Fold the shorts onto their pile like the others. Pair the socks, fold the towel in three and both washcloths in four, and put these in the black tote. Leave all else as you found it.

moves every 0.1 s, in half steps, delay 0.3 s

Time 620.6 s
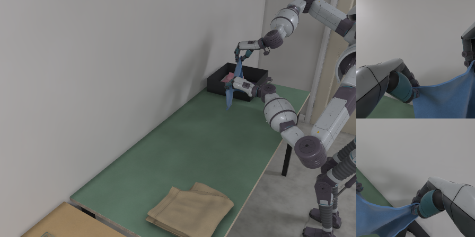C531 R590677711472589537414460531000t523551654i532564655m508562656e698602767 L570701671456550575580559508000t520453653i530437655m504439654e638712523

R506522499490492519500 L490484485481516510500e463370465
R506518499491492514500 L491486487484514509500e476392477
R504514500493494513500 L494490489486512508500e482414484
R504514498493494513500 L493490490488510507500e485424490
R503516496494496510500 L494494489488510504500e492436489
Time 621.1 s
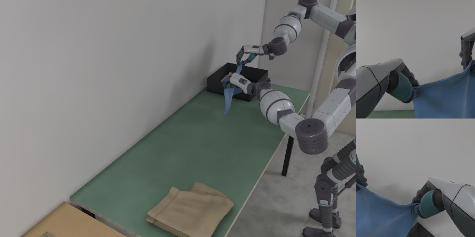C531 R592683709454585525420448529000t523551654i532564655m508562655e704613776 L567697667462559571573567483000t520453653i530437655m504439654e629683511

R502508499496496509500 L494488494489510506500e493444492
R502510499496496509500 L497494495491508505500e494454497
R502512499496496509500 L497494495491506505500e495460498
R502510499495498507500 L498494496490506503500e495460496
R502508499495498507500 L496494497491508505500e496462497
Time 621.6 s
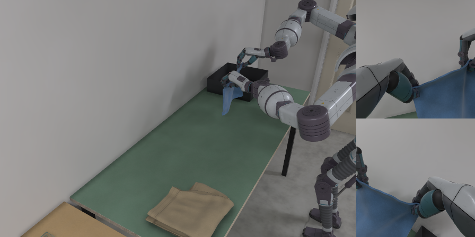C531 R593686708446582519423443529000t523551654i532564655m508562655e707620780 L565695665464564568567568470000t520453653i530437655m504439654e626665508

R504510498497496506500 L495496496493508504500e498466496
R502510499498496508500 L497496495493506504500e497464499
R502508499498496508500 L498494496493506504500
R502510499495498507500 L498494496493506504500e499470498
R502508499495498507500 L496496497492506502500e496466502
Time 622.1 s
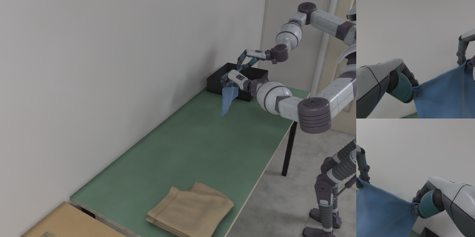C531 R593688708440579514426439529000t523551654i532565655m508562655e709625782 L565694664465567565562569462000t520453653i530437655m504439654e624655508

R502508499497496506500 L496494497493506504500e496464502
R502510499497496506500 L498496496491506505500e498470501
R500508500496496509500 L499494498491506505500e498470501
R502510499496496509500 L499494498490508503500e496462505
R503510501497498506500 L499496498492506502500
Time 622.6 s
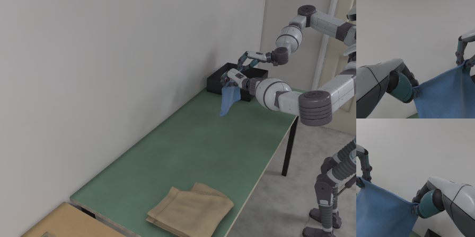C531 R593690707436576510429436529000t523551654i532565655m508562655e710630784 L564693663466570563558568455000t520453653i530437655m504439654e624647508

L498496496495504503500
hold
hold
hold
hold
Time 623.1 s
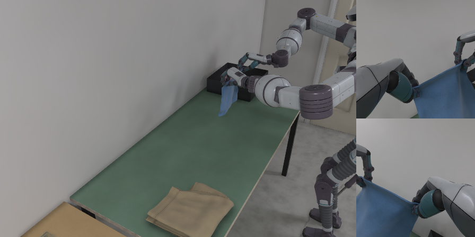C531 R593691707432573507432433530000t523551654i532565655m508562655e712634785 L564692663467573560554567449000t521453653i530437655m504439654e623641509

hold
hold
R500500500
hold
hold
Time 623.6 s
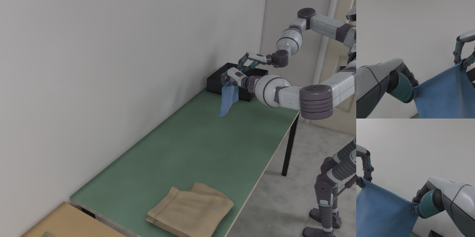C531 R593692707432573507432433530000t523551654i532565655m508562655e712634785 L564692663467573560554567449000t521453653i530437655m504439654e623641509

hold
hold
hold
hold
hold
